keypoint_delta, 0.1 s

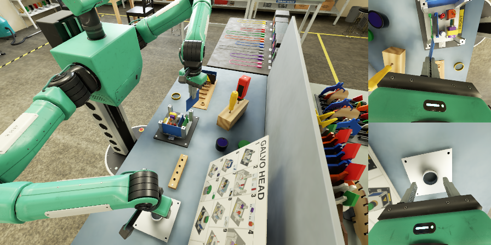R -110 619 146, 0 100 1, -94 0 34, 70. L 24 495 593, 1 100 0, -80 0 61, 2. Base. Camera 666, -2 75 66, 100 3 0

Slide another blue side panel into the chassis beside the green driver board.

R500500500 L486499458501500493497500504 B500500500
